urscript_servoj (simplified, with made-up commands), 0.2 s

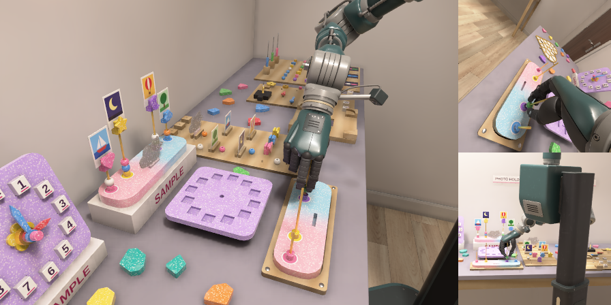R joints 26 53 -60 122 40 -50 6, 399 -68 886, 6 -2 -100, 57 82 2, 11, tips 14 33 124, 24 59 126, 6 59 125, -10 43 56, -22 42 51. Torso joints 802. Base. Camera 669 381 1255, -20 -83 -52, -97 23 1
servoj([0.4559, 0.9167, -1.0413, 2.1274, 0.6997, -0.8731, 0.1116])
rq_move(227)
set_thumb([0.014, 0.033, 0.124])
set_index([0.024, 0.059, 0.126])
set_middle([0.006, 0.059, 0.125])
set_ring([-0.010, 0.043, 0.056])
set_little([-0.022, 0.042, 0.051])
set_torso([0.802])
set_base([0.000, 0.000, 0.0000])

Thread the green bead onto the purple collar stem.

servoj([0.4501, 0.9549, -0.9932, 2.1635, 0.6888, -0.9048, 0.1952])
rq_move(203)
set_thumb([0.014, 0.030, 0.124])
set_index([0.024, 0.064, 0.125])
set_middle([0.006, 0.064, 0.125])
set_ring([-0.010, 0.042, 0.057])
set_little([-0.022, 0.041, 0.052])
set_base([0.000, 0.000, 0.0001])
